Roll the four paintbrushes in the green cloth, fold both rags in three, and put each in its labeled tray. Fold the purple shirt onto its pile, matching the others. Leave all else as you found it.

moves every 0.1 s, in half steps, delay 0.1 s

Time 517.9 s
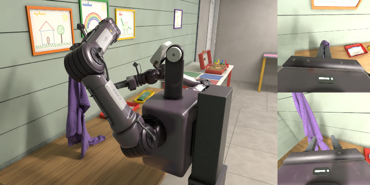C518 R463589548404526495495502600050e597596574 L421545521436553556566500575002e462530411

hold
hold
hold
hold
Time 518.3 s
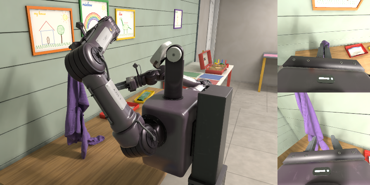C518 R463589547404526494494500600050e597596574 L420544520436553556566500575002e462530411

hold
L502498494
hold
hold
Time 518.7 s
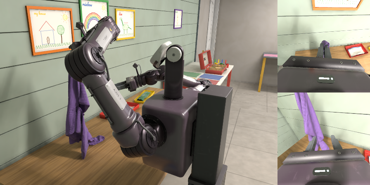C518 R463589548404526494494500600050e597596574 L420545520436553556566500575002e462530411

hold
hold
hold
hold
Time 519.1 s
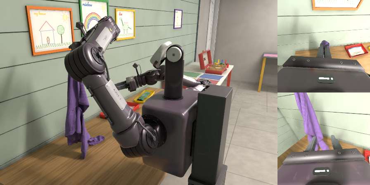C518 R463589547404526494494500600050e597596574 L421544520436553556566500575002e462530411

hold
hold
hold
hold
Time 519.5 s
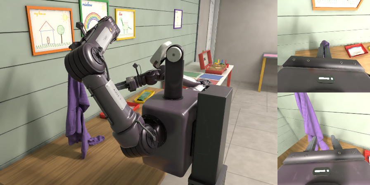C518 R463589547404526494494500600050e597596574 L421544520436553556566500575002e462530411

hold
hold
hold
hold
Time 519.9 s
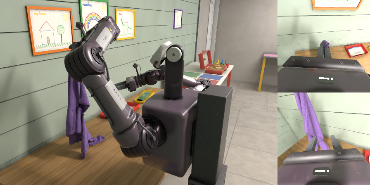C518 R463589547404526494494500600050e597596574 L421544520436553556566500575002e462530411

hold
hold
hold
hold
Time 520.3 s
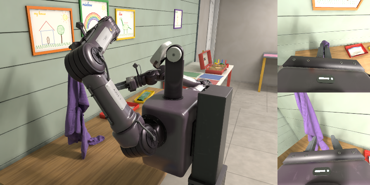C518 R463589547404526494494500600050e597596574 L421544520436553556566500575002e462530411

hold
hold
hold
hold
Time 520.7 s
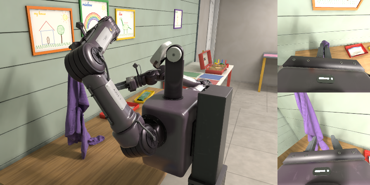C518 R463589547404526494494500600050e597596574 L420544520436553556566500575002e462530411

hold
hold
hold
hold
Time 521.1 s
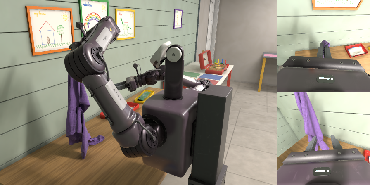C518 R463589547404526494494500600050e597596574 L421544520436553556566500575002e462530411

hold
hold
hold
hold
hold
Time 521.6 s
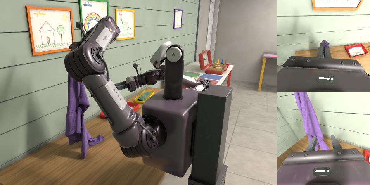C518 R463589547404526494494500600050e597596574 L420544520436553556566500575002e462530411

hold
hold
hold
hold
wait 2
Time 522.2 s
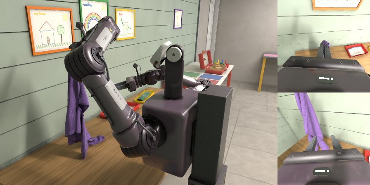C518 R463589547404526494494500600050e597596574 L420544520436553556566500575002e462530411

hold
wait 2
R494496498500506494500 L494498492
R488492500500514490500 L487496486500498498500
R484488499500518488500 L483496483500496498500
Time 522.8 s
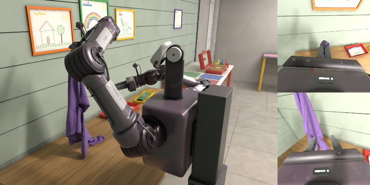C518 R463589548404528495495500600050e596595575 L420544520436553556566500575002e461530410

R484488501500518488500 L483496485
R486488501500520488500 L486496487500496500500
R488488500500520488500 L487496486
R488488500500518490500 L489496484500498502500
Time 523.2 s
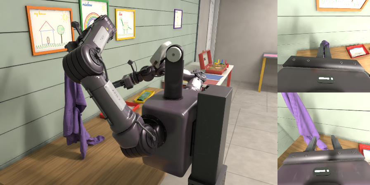C518 R459587548407536508509501600050e585582578 L416544517435554554564499577002e461530410

R486490499498518488500e452430496 L487496482500496502500
R486492493498518488500 L485496485
R486494487500518490500 L483496485
R483498473502514496500 L483498483500496500500
